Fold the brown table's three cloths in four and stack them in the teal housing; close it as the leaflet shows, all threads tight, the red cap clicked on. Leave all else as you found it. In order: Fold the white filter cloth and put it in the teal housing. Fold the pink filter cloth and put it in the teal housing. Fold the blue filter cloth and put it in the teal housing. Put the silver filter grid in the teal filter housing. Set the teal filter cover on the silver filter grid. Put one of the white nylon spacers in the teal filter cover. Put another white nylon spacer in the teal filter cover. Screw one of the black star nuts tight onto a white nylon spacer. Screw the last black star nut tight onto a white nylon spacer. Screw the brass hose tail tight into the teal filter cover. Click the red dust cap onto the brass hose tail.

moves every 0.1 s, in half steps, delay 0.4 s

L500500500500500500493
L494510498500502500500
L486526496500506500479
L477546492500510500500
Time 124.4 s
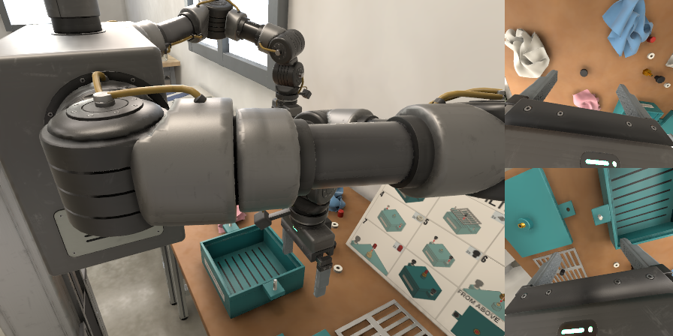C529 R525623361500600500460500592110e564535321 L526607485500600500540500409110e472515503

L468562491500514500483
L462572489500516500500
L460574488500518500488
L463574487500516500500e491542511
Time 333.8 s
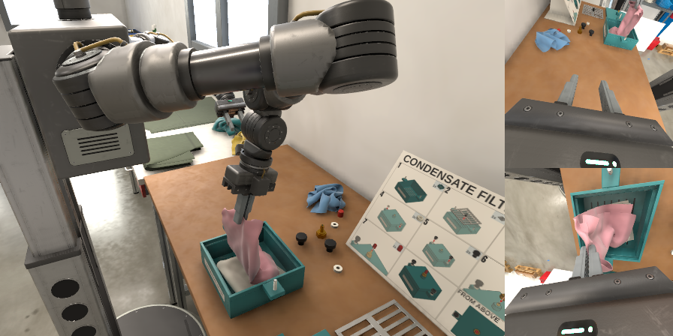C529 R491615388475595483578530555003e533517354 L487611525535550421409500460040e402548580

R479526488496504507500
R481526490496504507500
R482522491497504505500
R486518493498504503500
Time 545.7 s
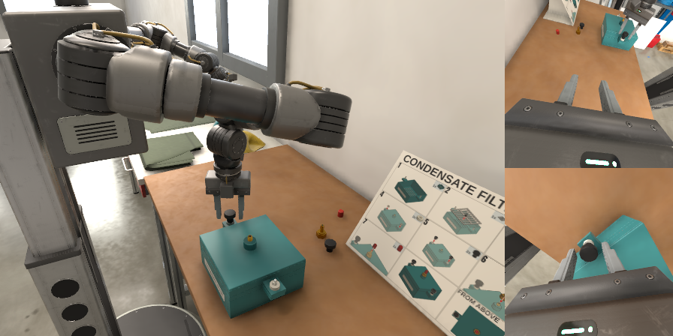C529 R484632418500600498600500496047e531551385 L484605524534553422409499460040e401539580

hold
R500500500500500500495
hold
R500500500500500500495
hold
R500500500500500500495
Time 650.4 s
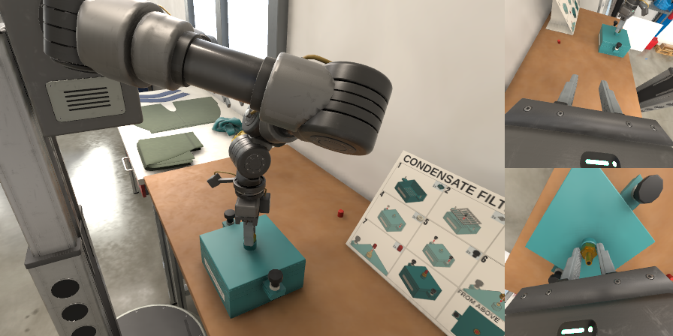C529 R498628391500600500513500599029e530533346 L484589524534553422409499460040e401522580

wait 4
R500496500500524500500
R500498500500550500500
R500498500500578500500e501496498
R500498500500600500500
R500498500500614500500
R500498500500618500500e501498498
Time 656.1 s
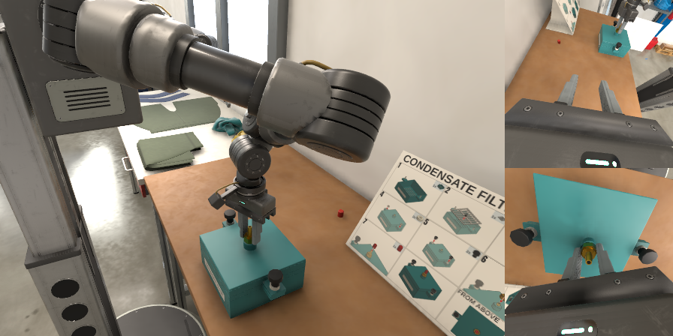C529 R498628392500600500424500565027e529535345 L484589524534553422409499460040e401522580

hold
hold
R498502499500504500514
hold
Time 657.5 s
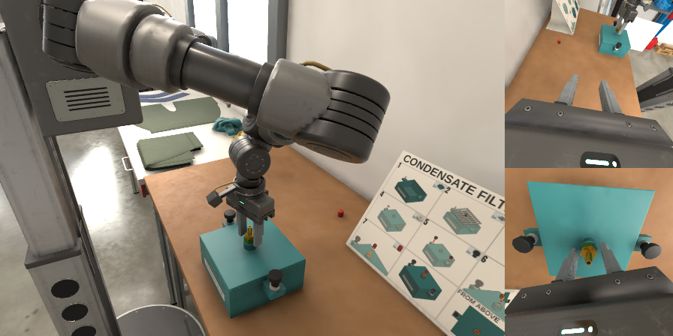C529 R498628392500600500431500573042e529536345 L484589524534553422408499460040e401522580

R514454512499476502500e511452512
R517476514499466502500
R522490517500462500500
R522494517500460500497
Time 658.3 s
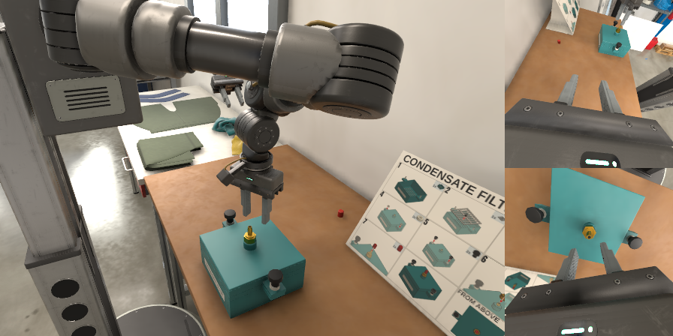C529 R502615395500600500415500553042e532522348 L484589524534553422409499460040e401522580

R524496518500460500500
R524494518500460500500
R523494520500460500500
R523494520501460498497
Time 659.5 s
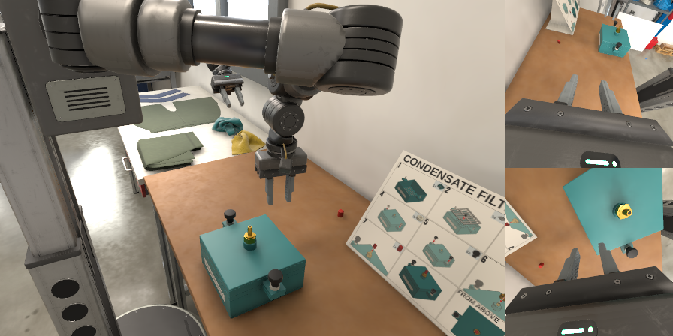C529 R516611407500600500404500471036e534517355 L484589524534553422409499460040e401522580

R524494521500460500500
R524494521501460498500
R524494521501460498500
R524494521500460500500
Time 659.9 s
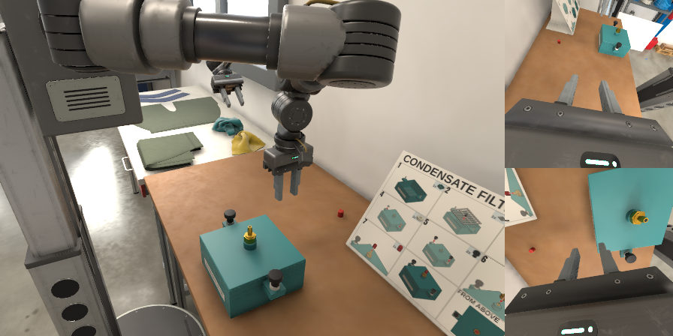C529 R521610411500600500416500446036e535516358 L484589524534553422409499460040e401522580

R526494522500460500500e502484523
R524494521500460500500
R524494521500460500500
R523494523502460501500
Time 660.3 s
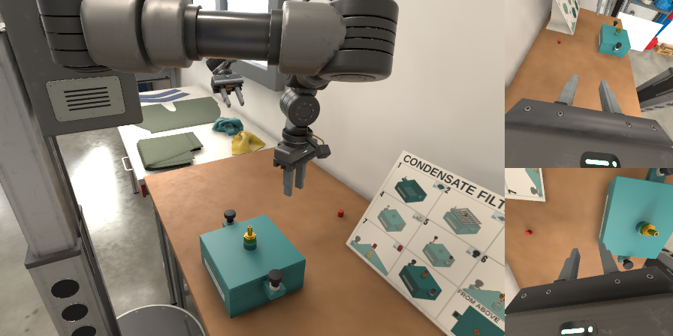C529 R526609415500600500434500425036e535514361 L484589524534553422409499460040e401522580

R523494523502458501500
R524494521501458498500
R524494521501460498500
R524494521500460500500
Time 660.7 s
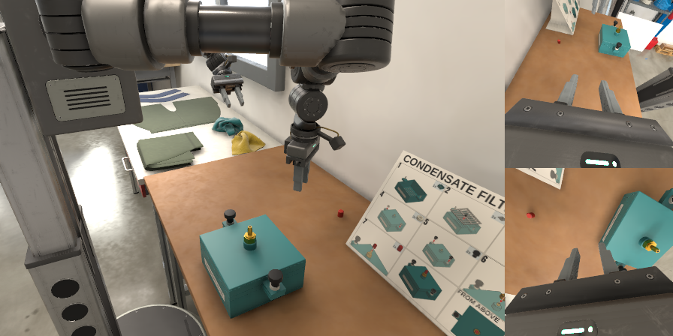C529 R531608420500600500458499409036e535512366 L484589524534553422409499460040e401522580

R524494521500460500500
R524494521500460500500
R524494521500460500500
R524494521501460498500
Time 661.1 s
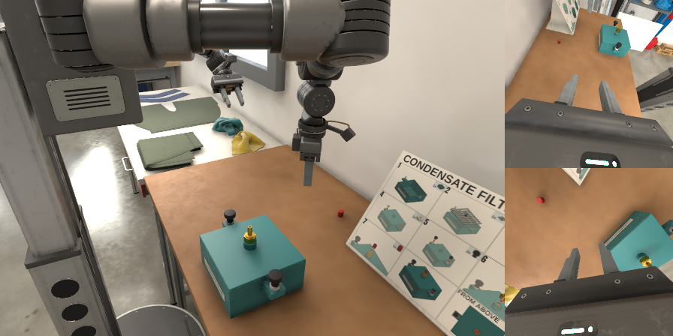C529 R536607424500600500485500401036e535510369 L484589524534553422409499460040e401522580

R523496520501460498500e497486527
R523496520500460500500e496482531
R524496521500460500500e496486531
R524494521500460500500
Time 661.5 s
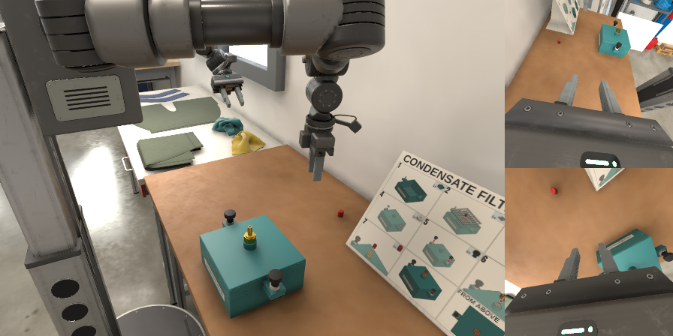C529 R541606429499600500514500401036e535508374 L484589524534553422409499460040e401522580

R524496518500460500500
R524496518500460500500
R524496521501460498500
R524496521501460498500
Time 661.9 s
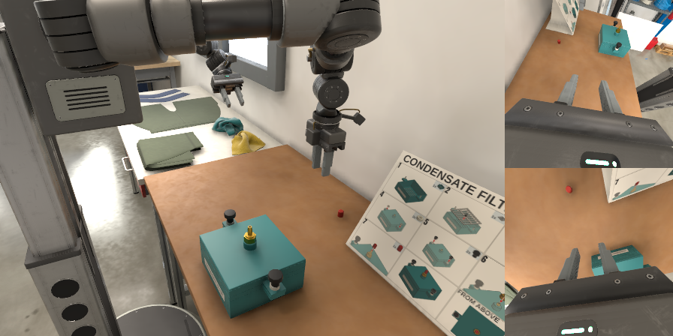C529 R546605433500600500541500409036e535505380 L484588524534553422409499460040e401522580

R524496521501460498500
R524494521500460500500
R523494520500460500500
R524494521500460500500
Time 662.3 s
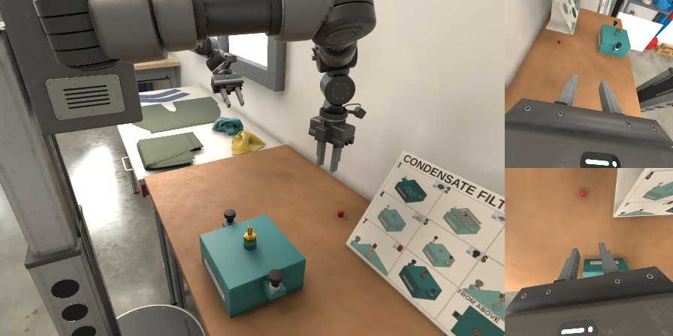C529 R550604437500600500564500424036e534504386 L484589524534553422409499460040e401522580

R523496520500460500500e493502524
R523496520500460500500e493506524
R524496518500460500500e493508524
R527494520500462500500e491514532
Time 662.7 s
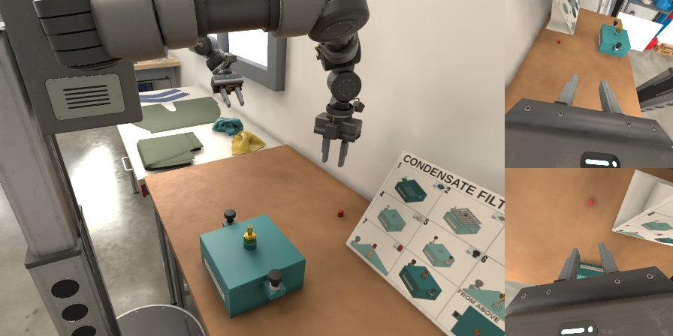C529 R555603441500600500583500445036e532503392 L484589524534553422409499460040e401522580

R534498525500472500500e485520545
R541498532500482500500e480524559
R542498530e475528563
R534498525e477532557
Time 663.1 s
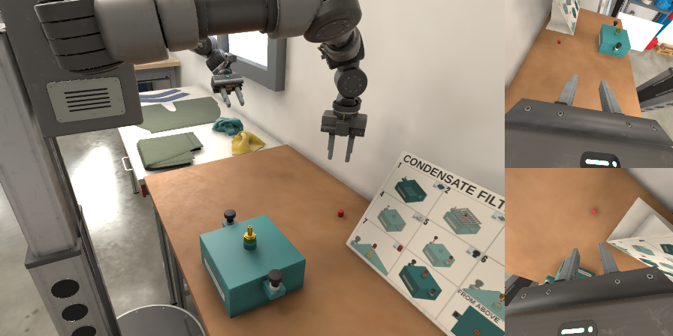C529 R560602445500600500595500470036e531504397 L484589524534553422409499460040e401522580

R521496516501500498500e485522533
R507500504
hold
hold
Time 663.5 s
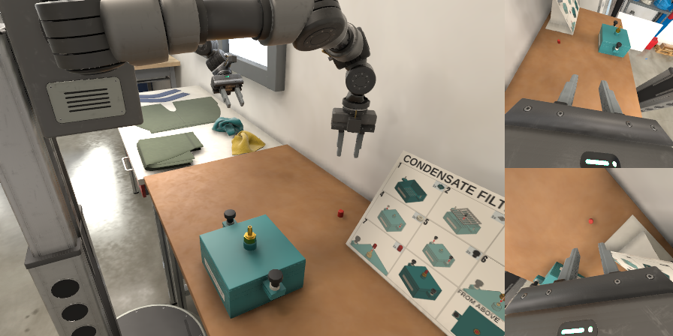C529 R568602451499600500598501481036e527509408 L484589524534553422409499460040e401523580

hold
R500502500 L500502500
R500510500e500510500 L500510500e500512500
R500524500e500524500 L500524500e500524500
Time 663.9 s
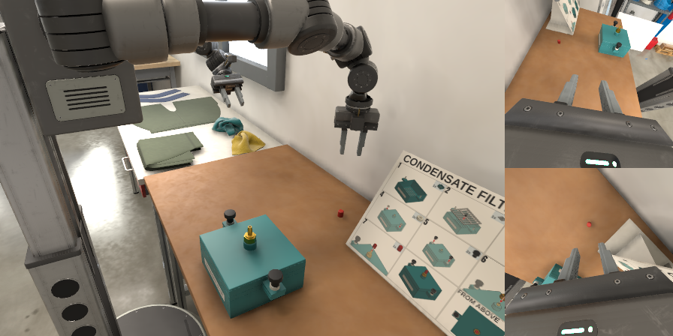C529 R569602452500600500598500481036e525511412 L484589524534553422409499460040e401522580

R500536500e500536500 L500536500e500538500
R500546500e500544500 L500544500e500544500
R500554500e499552502 L500554500e501550498
R500552500e498550503 L500552500e503546499
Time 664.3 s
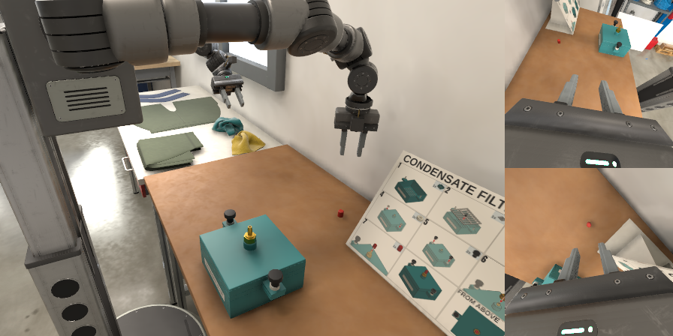C529 R570603452500600500598500481036e525512412 L484590524534553422409499460040e401523580

R500544500e499544502 L500544500e500542500
R500540500e500540500 L500540500e500540500
R499540497e501540498 L498538499e500540500
R501536498e501536498 L500536500e500536500
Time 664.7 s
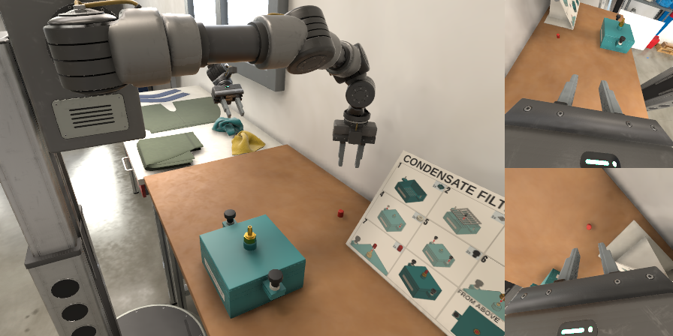C529 R569613452500600500598500481036e525521412 L484600524534553422409499460040e401531580

R501538498e500538500 L500538500e499538502
R500538500e500540500 L500540500e500542500
R499540502e500540500 L500540500e500542500
R500544500e500544500 L501544498e500544500
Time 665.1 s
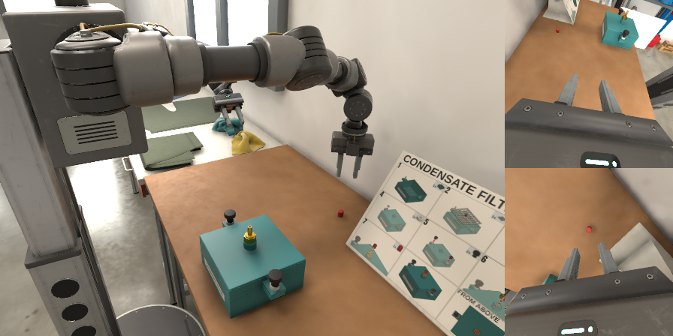C529 R569621452500600500598500481036e525529412 L484608524534553422408499460040e401540580

R500546500e500546500 L499546497e500546500
R500546500e500548500 L500546500e500546500
R500546500e500548500 L500546500e500548500
R498548499e500548500 L500546500e500548500
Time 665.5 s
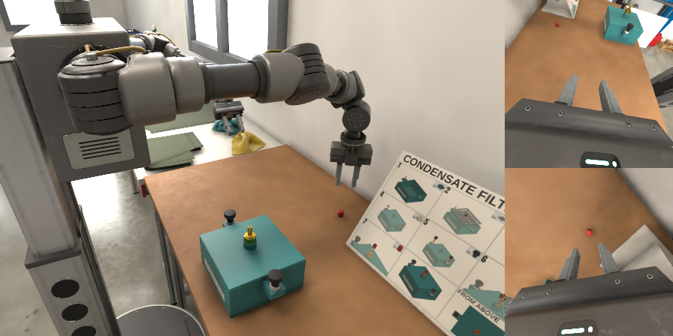C529 R570629452500600500598500481036e525537412 L484616524534553422409499460040e401548580

R498542499e501542498 L498542499e500544500
R500538500e501538498 L500538500e500540500
R501532498e501534498 L500532500e498538503
R500524500e501528498 L500522500e497530501
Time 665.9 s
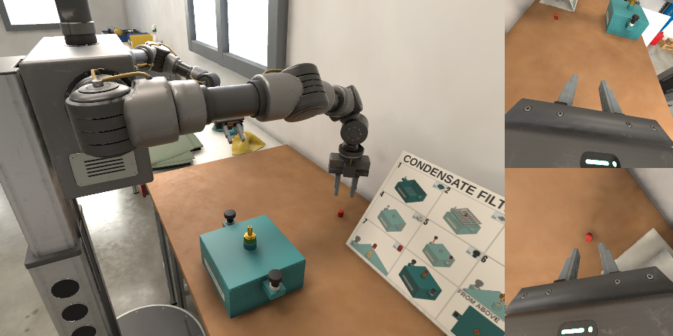C529 R570638452500600500598500481036e525547412 L484626524534553422408499460040e402557580

R500510500 L500510500
hold
hold
hold
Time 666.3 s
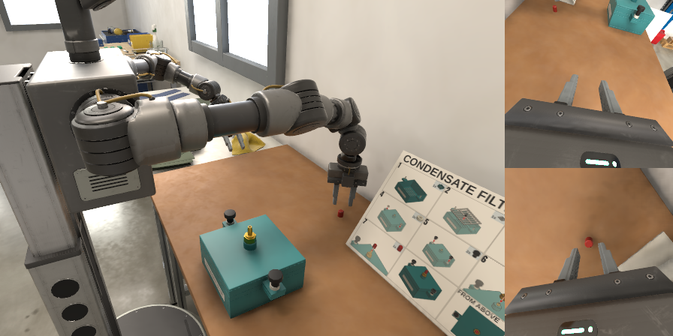C529 R570646452500600500598500481036e525555412 L485633524534553422408499460040e401565580

hold
hold
R500506500500500500497
R500514500500500500495
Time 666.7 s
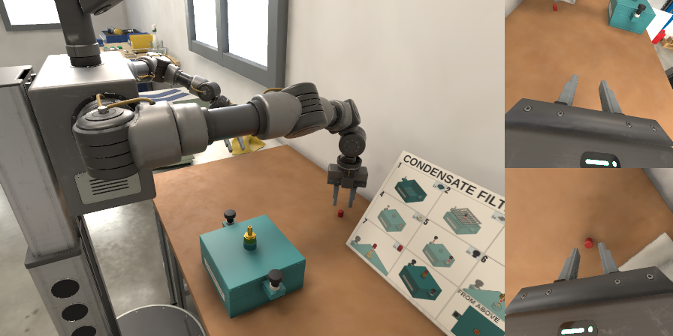C529 R570646452500600500598500481036e525556412 L484634524534553422409499460040e401567580

R500524500
R500532500500500500496
R500534500
R500532500
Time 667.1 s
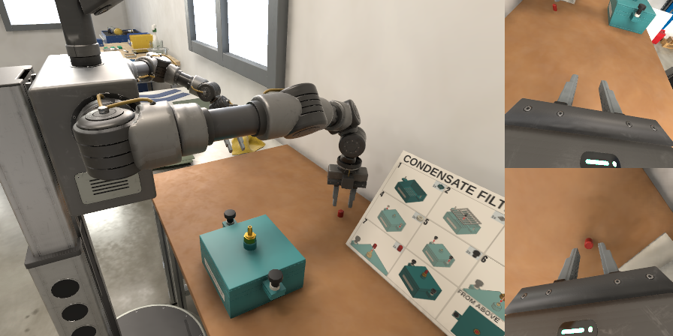C529 R570648452500600500598500481031e525557413 L484634524534553422409499460040e401567580

R500524500
R500516500
R500510500
hold
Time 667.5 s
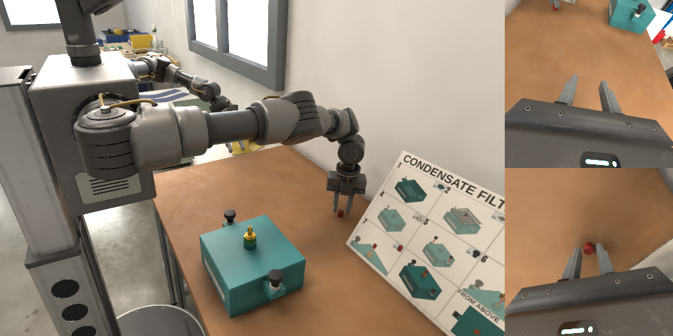C529 R570654452499600500598501481027e524562414 L485634524534553422409499460040e401567580

hold
hold
R500498500500500500472
hold
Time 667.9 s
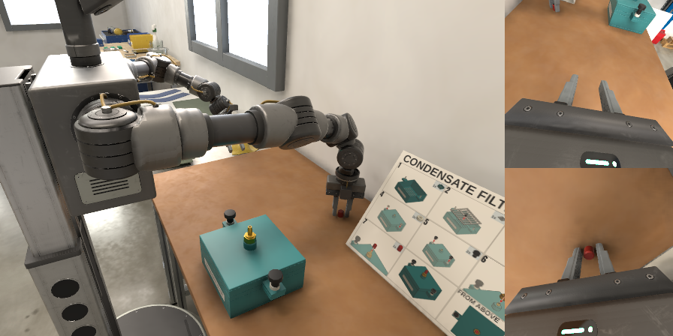C529 R570657452500600500598500481027e523564415 L484634524534553422409499460040e401567580

hold
hold
hold
hold
hold
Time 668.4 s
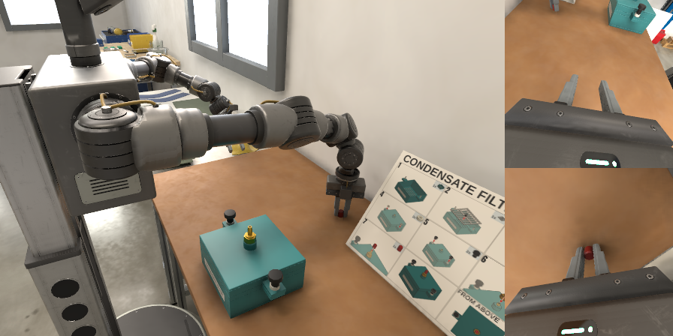C529 R570656452500600500598500481017e523564415 L484634524534553422409499460040e401567580

hold
R499498497 L500496500
R499490497e502488497 L500488500e500488500
R500478500e501476498 L498476499e500476500
R500464500e500466500 L498466499e500466500
R498454499e501456498 L498456499e497460501
R498444499e502446497 L500444500e497452501
R498446499e501446498 L500444500e500448500
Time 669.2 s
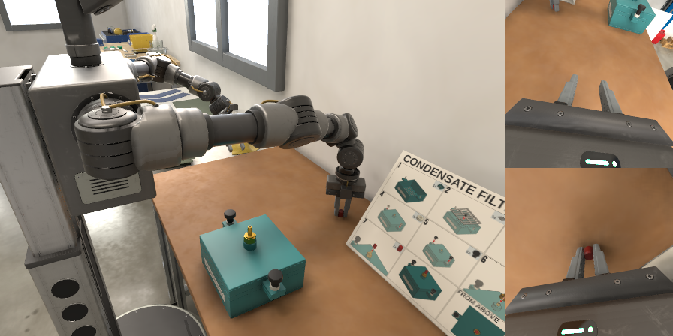C529 R570656452500600500598500481016e523563415 L485633524534553422409499460040e401567580

R500450500e500450500 L500450500e500450500
R501456498e500456500 L501456498e500456500
R500456500e500458500 L501458498e500458500
R500458500e500460500 L500458500e500458500
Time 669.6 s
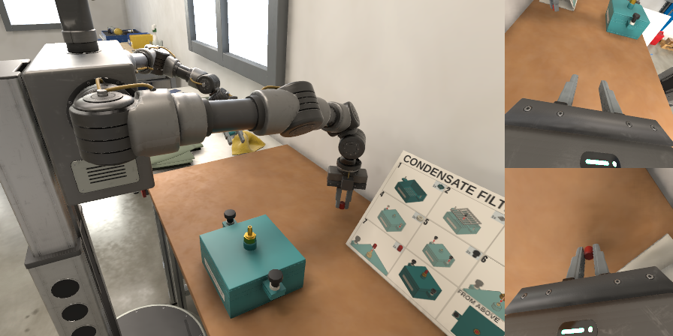C529 R569647452500600500598500481016e524555414 L484624524534553422409499460040e401559580

R500460500e500460500 L500460500e500458500
R500464500e500464500 L500462500e501464498
R500464500e500464500 L500464500e500464500
R500466500e500466500 L500466500e500466500
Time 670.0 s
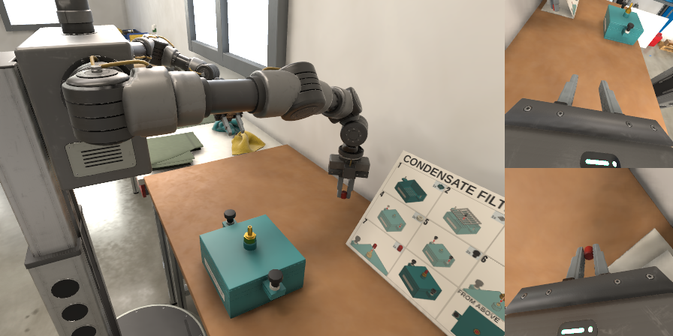C529 R570637452500600500598500481016e524545414 L485615524534553422409499460040e401549580

R500468500e500468500 L500468500e499468497
R500466500e500466500 L498466499e499468497
R498464499e500464500 L498464499e500464500
R498460499e500462500 L500460500e500458500
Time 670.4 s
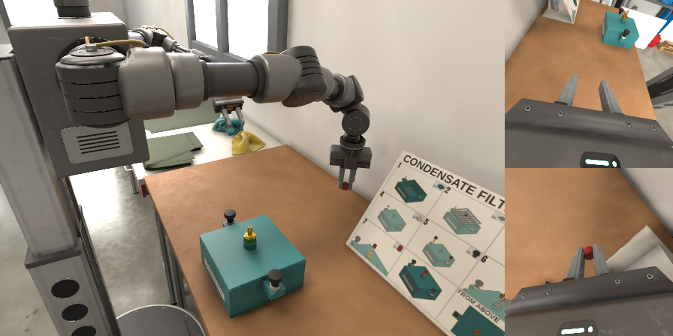C529 R570629452500600500598500481016e524536414 L484606524534553422409499460040e401540580

R498460499e500462500 L500462500e501460498
R501458498e500458500 L500458500e500458500
R501458498e500458500 L500458500e500458500
R500458500e500458500 L500456500e500456500
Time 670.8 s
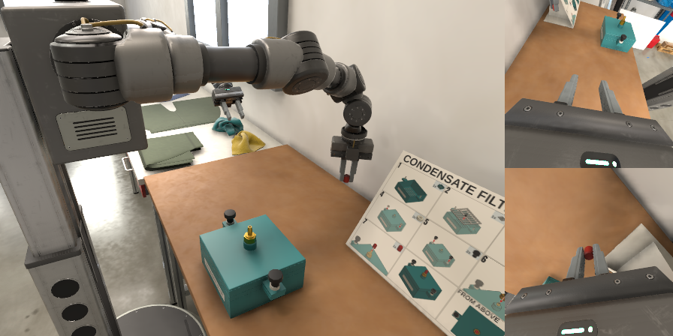C529 R570623452500600500598500481016e524531414 L484600524534553422408499460040e401535580

R500464500e499464502 L498464499e501462498
R500472500e497470505 L499472497e504466498
L501486498
hold
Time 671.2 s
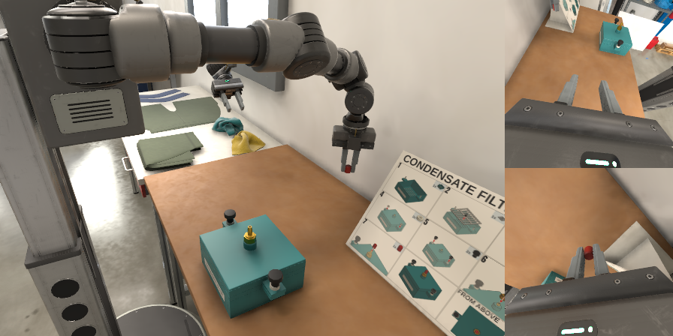C529 R570613452500600500598500481016e524521414 L484591524534553422409499460040e401524580

hold
L500498500
hold
hold
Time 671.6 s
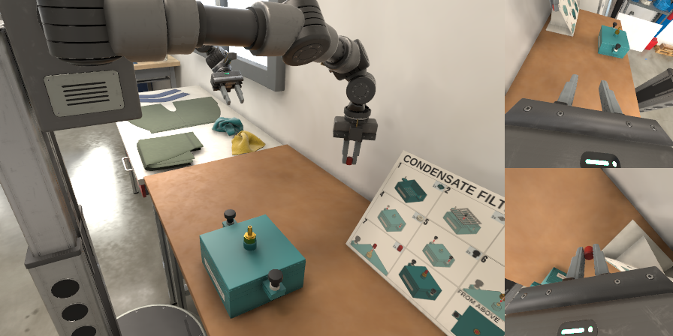C529 R570609452500600500598500481016e523517415 L484586524534553422408499460040e401520580

R486500486
R470502473
R452502456
R440502446
